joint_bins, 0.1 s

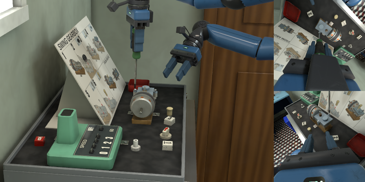R joints 15 11 90 55 -86 106, 574 -160 100, 38 74 -55, 89 -45 0, 42. L joints -25 64 36 0 -99 -128, 685 -64 218, 2 0 -100, -46 89 -1, 30. Torso joints 845. Base. Camera 428 1333 596, 17 -92 -35, -98 -18 2

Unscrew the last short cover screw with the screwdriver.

128 128 128 128 128 128 115 128 127 129 129 128 89 0 128 128 128 128
